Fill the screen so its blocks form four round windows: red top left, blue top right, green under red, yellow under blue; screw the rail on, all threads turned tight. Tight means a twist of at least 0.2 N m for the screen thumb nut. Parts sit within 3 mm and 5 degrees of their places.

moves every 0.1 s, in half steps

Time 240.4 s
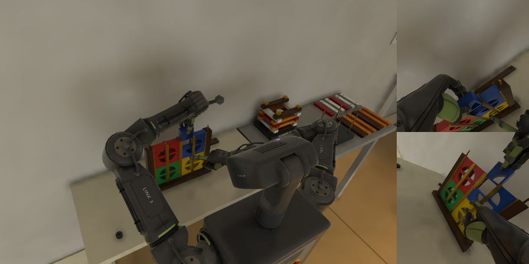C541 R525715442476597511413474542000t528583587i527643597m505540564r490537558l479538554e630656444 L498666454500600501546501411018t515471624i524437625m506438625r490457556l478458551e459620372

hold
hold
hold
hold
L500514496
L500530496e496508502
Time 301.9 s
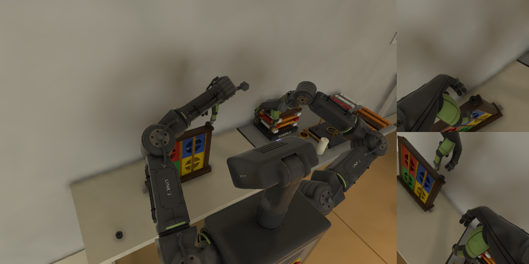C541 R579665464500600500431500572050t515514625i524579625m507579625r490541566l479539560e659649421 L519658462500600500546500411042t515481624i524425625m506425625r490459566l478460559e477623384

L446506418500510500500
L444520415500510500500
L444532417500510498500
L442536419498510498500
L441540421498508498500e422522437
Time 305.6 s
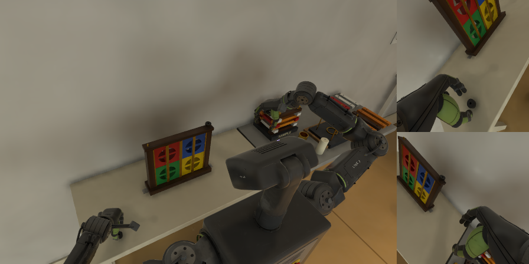C541 R578665464500600500431500572050t515514625i524579625m507579625r490541566l479539560e659649421 L440726377500600500509500400042t515481624i524425625m506425625r490459566l478460559e432661279

L498532504
L500528504
L500526502
L500522500
L500512500
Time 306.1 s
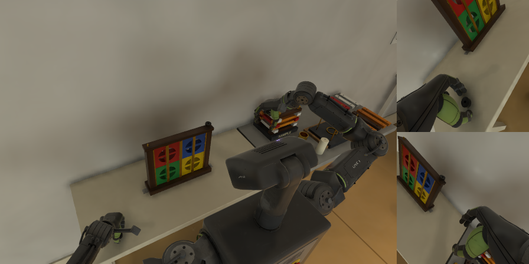C541 R578665464500600500431500572050t515514625i524579625m507579625r490541566l479539560e659649421 L440734378500600500509500400042t515481624i524425625m506425625r490459566l478460559e431662282

hold
hold
hold
Lt500496500i500505500m500504500
hold
Lt500496500i500505500m500504500
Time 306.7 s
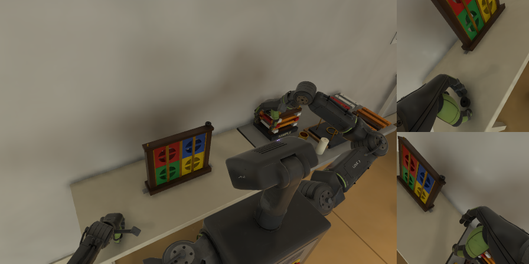C541 R578665464500600500431500572050t515514625i524579625m507579625r490541566l479539560e659649421 L440735378500600500509500400035t515478624i524429625m506428625r490459566l478460559e431662282

Lt500496500i500505500m500504500
Li500505500m500504500
Lt500496500i500505500m500504500
Lt500496500i500505500m500504500
Lt500496500i500505500m500504500
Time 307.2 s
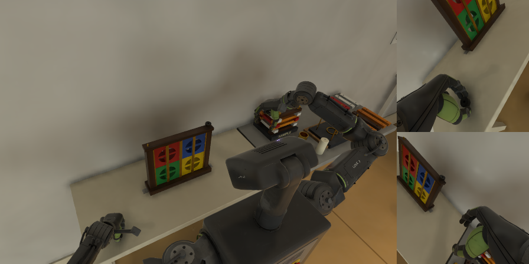C541 R578665464500600500431500572050t515514625i524579625m507579625r490541566l479539560e659649421 L440735378500600500509500400023t516473624i524436625m506434625r490459566l478460559e431662282

Lt500496500i500505500m500504500
Lt499499500i500505500m500504500
Lt500501500i500500499m500504500
Lt500496499i499502499m500501500
Lt501489498i499504499m500502499r500500498l501500499
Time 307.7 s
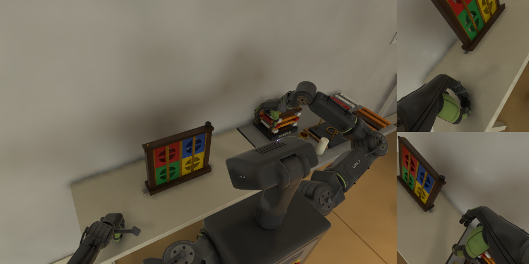C541 R578665464500600500431500572050t515514625i524579625m507579625r490541566l479539560e659649421 L440735378500600500509500400020t515473624i524439625m506437625r490459566l478460559e431662282

Lt501485496i499507498m500503498r500500497l501500497
L500494500t501489497i499506498
L500482500t501489497i499507498m500505498r500500497
L500472500r500500497l501500498
L500470500t502489497l501499498
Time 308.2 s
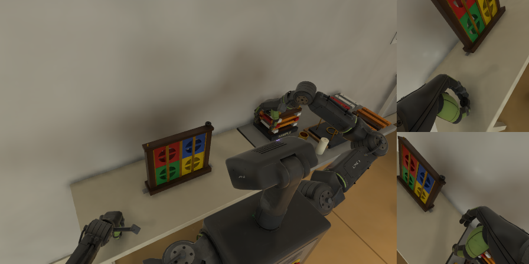C541 R578665464500600500431500572050t515514625i524579625m507579625r490541566l479539560e659649421 L440731378500600500509500400017t514471624i524440625m507437625r490460561l479460555e431662281

L500462504m499506498r500500497l500499498
L503450508500498500500l500500498
L506436518500494500500t502488497r500500497l500500498
L511422535500490500500i499507498l500500498
L518416549498490500500r499499498
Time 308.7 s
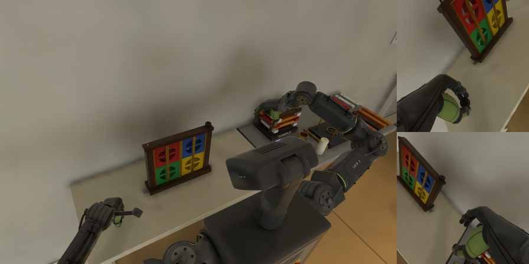C541 R578665464500600500431500572050t515514625i524579625m507579625r490541566l479539560e659649421 L442714384500600500514500401017t515471624i524440626m506437625r491460558l479460552e430661283

L521418558498488500500t502486496i498508497l500499499
Re498500500 L520422562500486500500t502485496m500506497l500499499e471476577
L520424562500486498500r500499499e475466579
L520420562500486500500m500506498e481460584
L522422562500486500500
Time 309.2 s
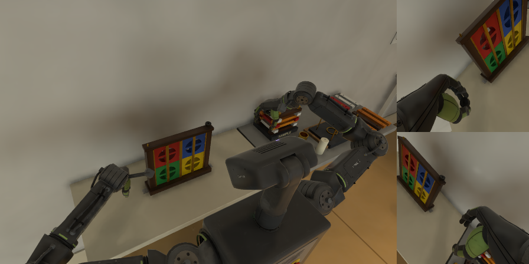C541 R578665464500600500431500572050t515514625i524579625m507579625r490541566l479539560e659649421 L448692400500600500527500404017t515471624i523440625m506437625r490458556l478459551e423654304

L522422562500486500500r500498499
L524422562502486500500
L523424560502486500500
L526424562500488502500
L530426564500488500500e523446582
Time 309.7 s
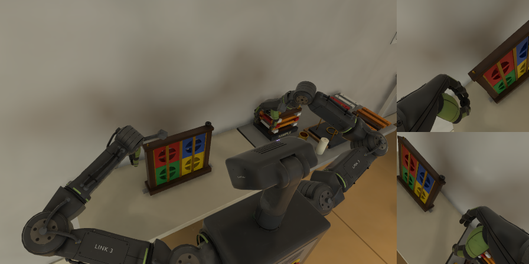C541 R578665464500600500431500572050t515514625i524579625m507579625r490541566l479539560e659649421 L455671418500600500539500408017t515471624i523440625m506437625r490457556l478459551e425642328

L532430565500488500500
L534444563500490502500
L531462557502490502500
L524484542502492500500
L512506521502494500500
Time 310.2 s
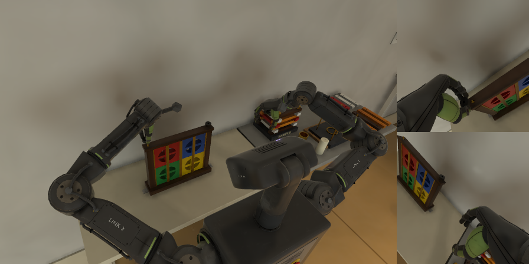C541 R579665464500600500431500572050t515514625i524579625m507579625r490541566l479539560e659649421 L463661433500600500547500412017t515471624i523440625m506437625r490457556l478459551e433632347

L503516508
L500512500
hold
hold
hold
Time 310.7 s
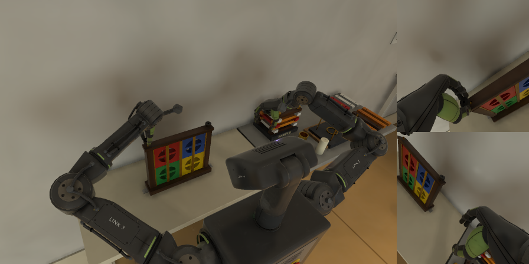C541 R578665464500600500431500572050t515514625i524579625m507579625r490541566l479539560e659649421 L463664434500600500548500412017t515471624i523440625m506437625r490457556l478459551e433633349

L500498498
hold
L499498494
hold
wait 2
L500502498
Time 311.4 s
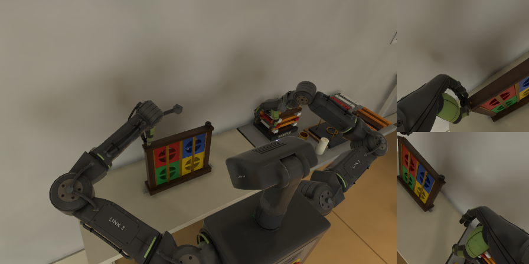C541 R578665464500600500431500572050t515514625i524579625m507579625r490541566l479539560e659649421 L463664434500600501548501412017t515471624i523440625m506437625r490457556l478459551e433633348

L502506500
L502506500
L502504500
hold
L500500498
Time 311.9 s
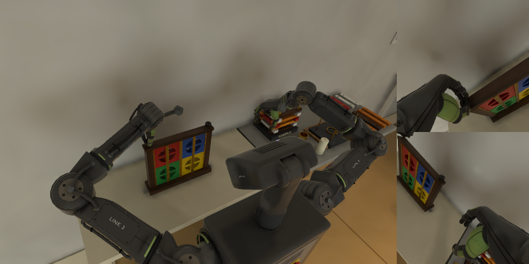C541 R578665464500600500431500572050t515514625i524579625m507579625r490541566l479539560e659649421 L464666434500600500548500412017t515471624i523440625m506437625r490457556l478459551e433633349

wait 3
L500498498
L500500500
L498502498
L498504496
L500504496
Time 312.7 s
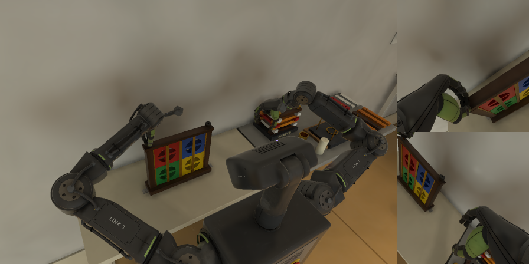C541 R578665464500600500431500572050t515514625i524579625m507579625r490541566l479539560e659649421 L464667435500600500548500412017t515471624i523440625m506437625r490457556l478459551e433634349

L500504498
L500504498
hold
hold
R496482496t500504500i500496500m500496500
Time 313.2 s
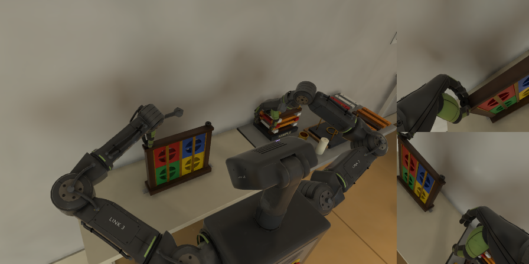C541 R578665464500600500431500572050t515514625i524579625m507579625r490541566l479539560e659649421 L464668435500600501548501412017t515471624i523441625m506438625r490457556l478459551e433634349

R488466497t500505500i500498500m500498500
R466464499500504500500t500504500i500497500m500497500e477460516
R442470499500508500500t500505499i500497499m500498499e464446523
R422484499500510500500t500501500i500499500m500499500e451442531
R408502500500512500500t500499500e441444533
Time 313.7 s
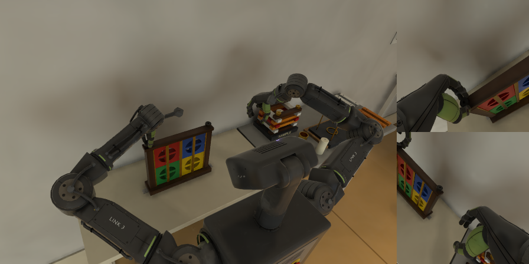C541 R566658464500600499434501575039t515520624i524575625m507575625r490541566l479539560e651638426 L464668435500600501548501412017t515471624i523440625m506438625r490457556l478459551e433634349

R404508501502512500500
R405506498502512500500
R406494500500512502500
R406484500500512502500
R406480500500512500500e409448514
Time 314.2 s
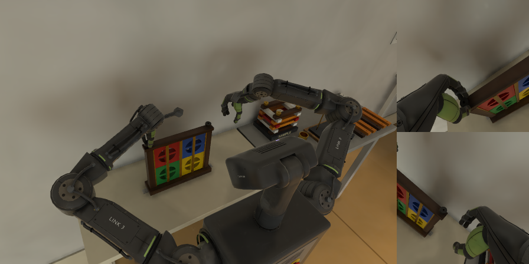C541 R540658466500600500444501583042t515518624i524576625m507575625r490541566l479539560e629624435 L464668435500600500548500412017t515471624i523441625m506438625r490457556l478459551e433634349

R408484500500512500500
R422500499502510502500
R440522499502508502500
R466530501
R488528499500502500500
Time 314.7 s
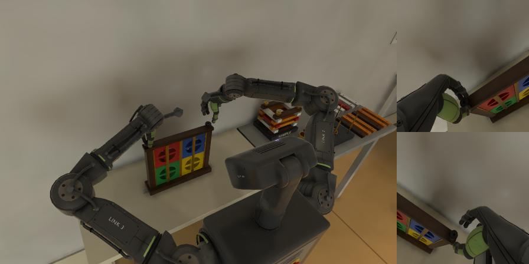C541 R521661466500600500451500587042t515518624i524576625m507575625r490541566l479539560e610618438 L464668435500600501548501412017t515471624i523441625m506438625r490457556l478459551e433634349

R498518498
R500508498
hold
hold
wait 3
R502498500
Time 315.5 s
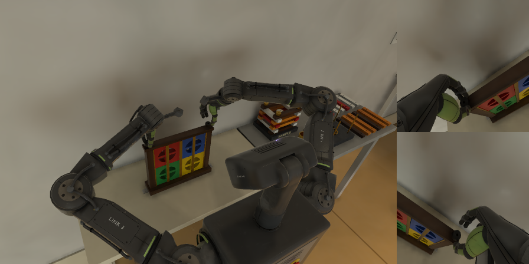C541 R521664466500600500451500587042t515518624i524576625m507575625r490541566l479539560e610619439 L464668435500600501548501412017t515471624i523441625m506438625r490457556l478459551e433634349

hold
hold
hold
R502504498t500505500i500495500m500495500
R500510500
R500514500t500501500i500498500m500498500
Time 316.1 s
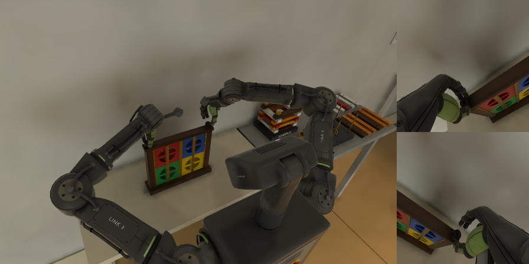C541 R521665467500600500451500587035t515522624i524572625m507572625r490541566l479539560e610619439 L464668435500600501548501412017t515471624i523441625m506438625r490457556l478459551e433634349

R500516498t500505499i500498499m500498499l500500499
R500516496t499500500i500499500m499500500l501500500e502500500
R500514498t500505499i500497499m500497499l500500499
Rt501509498i499495499m500495499r500500497l500500498
R502502498t501513497i499494499m500494498
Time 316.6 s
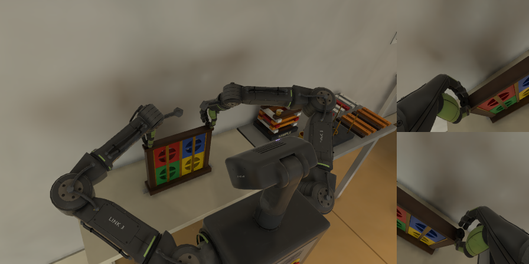C541 R521669467500600500451500587027t515527623i523568624m506569624r490541565l479539559e610620439 L464668435500600501548501412017t515471624i523441625m506438625r490457556l478459551e433634349

Rt500497501i500503501m500502501r500500501l500500501
Rt499494501i501504501
Rm500498502 Lt502484496i499509497m500507497
R500498498500502500500t500498500m500496500 Lt502483495
Rm500495500 L500498498500502500500
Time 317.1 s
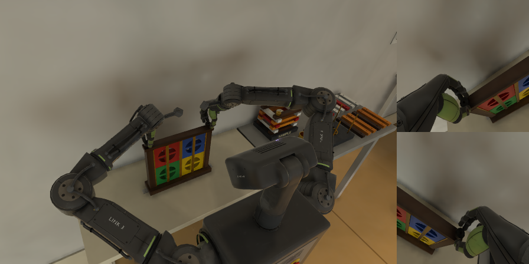C541 R521669467500600500451500587029t515524624i524570625m506566625r490541566l479539559e610620439 L464668435500600501548500412017t515471624i524441625m506438625r490457556l478459551e433634349

Rm500495500
R500498498500502500500t500499500m500495500 L500498498500502500500
Rm500495500 L500498498500504500500
R500498498500504500500t500502500i500499500m500499499 L500498498500504500500
Rt501509499i499496500m500496498r500500498l500500498 L500500498500504500500
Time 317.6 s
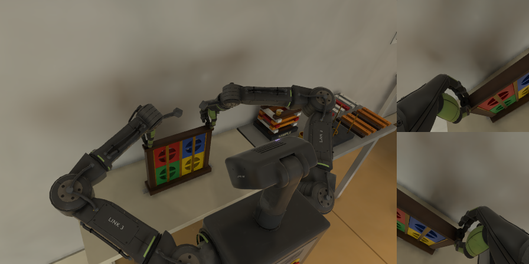C541 R521669467500600500453500588027t515524624i524570625m506562626r490541566l479539559e610620439 L463668435500600500545500411017t516471624i524441625m506438625r490457556l478459551e433635349

R502498498500506500500t501515497i499493499m500494497r500500497 L500500498500510500500
R502498498500520500500t501515496i499493498m499493497l501500497 L502500498500528500500e491508485
R500496498500536502500t500509498i500496499r500500497 L502502496500548500500
R498496498500552500500t500506499i500499500m500494498r500500497l501501497 L502502496500570500500
R498496498500562500500t501508498i500498500 L502502496500586500500
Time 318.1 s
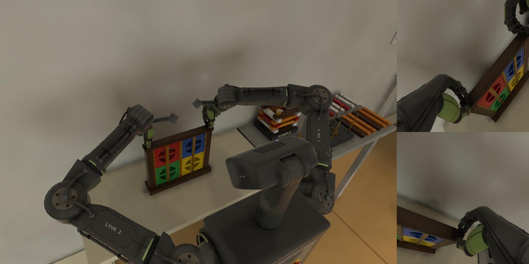C541 R521669467500600499478501598018t514529623i523564624m506560625r491541562l479539556e604617438 L464668435500600500511500401017t515471624i524441625m506438625r490457556l478459551e430639345

R498498498500568500500t502510498m500493498r499500497l500500498e436472484 L502502496502594498500
R500498498500568500500t503512497i500497499l500500498 L502502496500594498500
R500498500500568500500t504514496i499497499m499492497r500501497l500500498 L502502496500594500500
R500498500500570500500l500501498 L502502496500594500500
R500498500500570500500t503516496i499495499m500490496r500501498e432498486 L502502496500594500500e523514556
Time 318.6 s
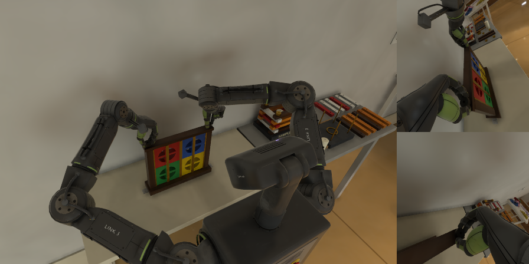C541 R521669466500600500541500591017t514529624i523563624m506560625r490541558l479540553e587612435 L464668434500600500430500428017t516471624i524441625m506438625r490457556l478459551e430648351

R500498502500570500500l500501499 L502504496500596500500
R500498502500568500500 L501502494500596500500
R500498502500564500500t504516495r500501499l500501499 L501502494498588500500
R500498502500540502500 L504502496498556500500
R500498502500514502500 L504502496
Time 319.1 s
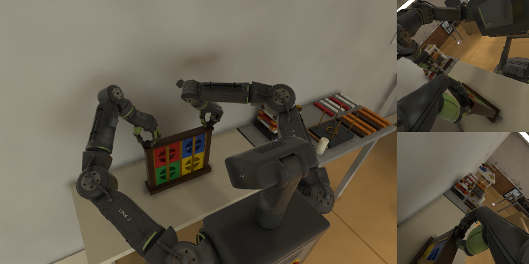C541 R521669466500600500583500556017t513529624i523562624m507560625r490542556l478542551e574615433 L463668434501600501400501497016t515471624i524441625m506438625r490457556l478459551e440648368

hold
hold
R498498502500496500500t503508498i500498499m500495498 L500500500498498500500t502491498i499504499m500504499
R500498502500492500500t499500500i500499500m500499500 L498498500498492500500t501500500i500499500m500501500
R500498502500482502500t500498500i500502500m500502500e512492497 L498500500498480500500t500502500i500498500m500498500e489496485
